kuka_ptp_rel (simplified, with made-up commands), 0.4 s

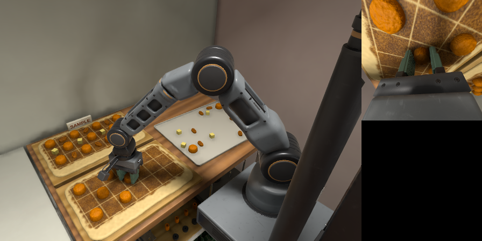R joints -39 34 103 -1 43 -81, 423 287 41, 0 -1 -100, 87 50 0, 36. Torso joints 487. Base. Camera -134 545 670, 62 -55 -56, -66 -75 1

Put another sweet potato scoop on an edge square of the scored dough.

PTP_REL {A1 0.12, A2 -1.30, A3 -0.13, A4 0.01, A5 1.42, A6 -0.14}
GRIP(50.4)
